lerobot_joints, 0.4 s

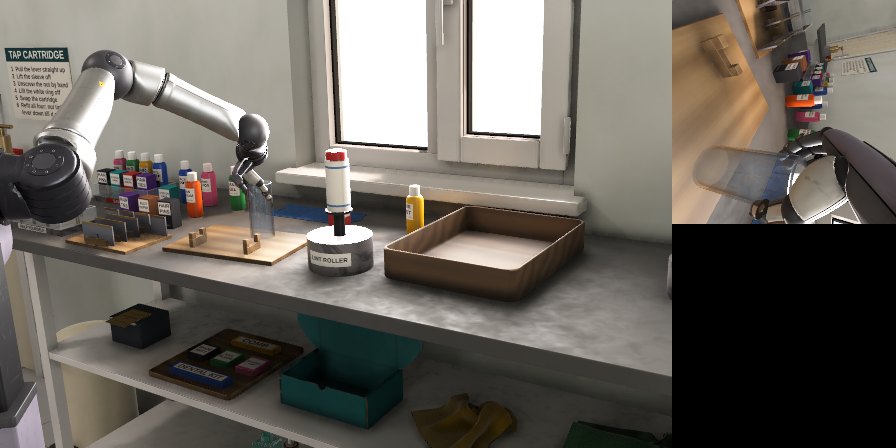R joints 125 7 -57 90 -77 63 29, 520 -465 107, 32 -40 -86, 78 62 0, 48, tips 13 8 105, 18 69 105, 3 69 105, -11 65 102. Torso joints 730. Base. Camera -1156 -516 509, 96 -7 -28, -8 -100 -4
{"j1.pos": 124.6, "j2.pos": 6.5, "j3.pos": -57.3, "j4.pos": 90.2, "j5.pos": -76.9, "j6.pos": 62.6, "j7.pos": 28.9, "grip.pos": 60, "thumb_x.pos": 12.7, "thumb_y.pos": 8.1, "thumb_z.pos": 104.5, "index_x.pos": 17.7, "index_y.pos": 68.8, "index_z.pos": 105.3, "middle_x.pos": 3.1, "middle_y.pos": 68.5, "middle_z.pos": 105.4, "ring_x.pos": -10.5, "ring_y.pos": 64.5, "ring_z.pos": 102.5, "t1.pos": 729.7, "forward.pos": 0.0, "left.pos": 0.0, "turn_left.pos": 0.0}

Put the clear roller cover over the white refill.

{"j1.pos": 128.6, "j2.pos": 4.5, "j3.pos": -61.4, "j4.pos": 90.2, "j5.pos": -81.4, "j6.pos": 64.5, "j7.pos": 34.7, "grip.pos": 41, "thumb_x.pos": 13.5, "thumb_y.pos": 24.9, "thumb_z.pos": 102.6, "index_x.pos": 17.6, "index_y.pos": 57.1, "index_z.pos": 104.3, "middle_x.pos": 3.2, "middle_y.pos": 61.9, "middle_z.pos": 104.5, "ring_x.pos": -10.5, "ring_y.pos": 62.0, "ring_z.pos": 101.9, "t1.pos": 729.7, "forward.pos": -0.1, "left.pos": -0.2, "turn_left.pos": 0.0}
